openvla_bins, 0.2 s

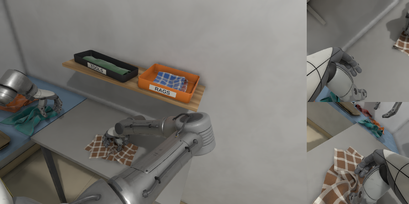R -214 237 906, -16 80 57, -92 -33 22, 47, tips 13 19 134, 25 83 135, 7 83 135, -11 83 131. L -511 54 863, -15 84 52, -53 38 -76, 42, tips 14 -22 134, 25 -80 135, 7 -80 135, -12 -80 131. Base. Camera 752, 13 -81 -57

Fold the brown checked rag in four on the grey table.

128 128 128 128 128 128 106 128 130 128 128 124 128 128 125 128 128 125 128 128 128 128 128 128 128 104 128 128 128 128 128 128 128 128 128 128 128 128 128 128 128
